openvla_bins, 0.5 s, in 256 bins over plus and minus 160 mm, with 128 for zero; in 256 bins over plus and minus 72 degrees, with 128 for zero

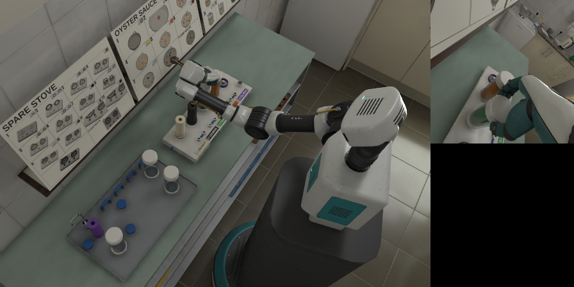R -47 -238 1642, -8 50 86, 60 -67 44, 50, tips 15 14 124, 24 79 126, 7 80 125, -10 43 56, -22 42 50. Base. Camera 1485, 8 -51 -86

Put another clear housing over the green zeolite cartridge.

128 128 128 128 128 129 99 128 111 131 129 137 129 128 138 130 128 128 128 128 128 128 128 128 128
